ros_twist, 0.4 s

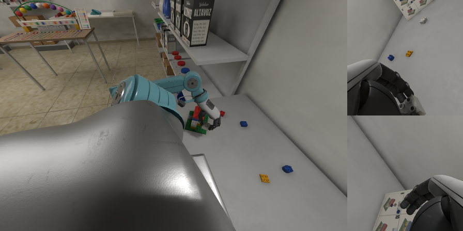R 469 -300 237, 0 0 -100, 96 29 0, 51, tips 15 14 124, 21 80 125, 4 79 125. L 312 364 142, 1 -1 -100, -74 67 -1, 26, tips 15 -26 124, 23 -66 125, 7 -66 125. Base. Head 78 49. Camera 91 76 583, 14 65 -75, 98 -21 0

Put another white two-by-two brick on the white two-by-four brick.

right_twist: {linear: {x: 0.000, y: 0.000, z: 0.000}, angular: {x: 0.00, y: 0.00, z: 0.00}}
right_gripper: {position: 0.051}
right_thumb: {thumb_x: 0.000, thumb_y: 0.000, thumb_z: 0.000}
right_index: {index_x: 0.000, index_y: 0.000, index_z: 0.000}
right_middle: {middle_x: 0.000, middle_y: 0.000, middle_z: 0.000}
left_twist: {linear: {x: -0.041, y: 0.184, z: -0.056}, angular: {x: -0.02, y: 0.01, z: 0.46}}
left_gripper: {position: 0.011}
left_thumb: {thumb_x: 0.000, thumb_y: -0.006, thumb_z: -0.003}
left_index: {index_x: -0.002, index_y: 0.002, index_z: 0.000}
left_middle: {middle_x: -0.001, middle_y: 0.005, middle_z: 0.000}
cmd_vel: {linear: {x: 0.000, y: 0.000}, angular: {z: 0.000}}
head: {pan: 0.00, tilt: 0.00}
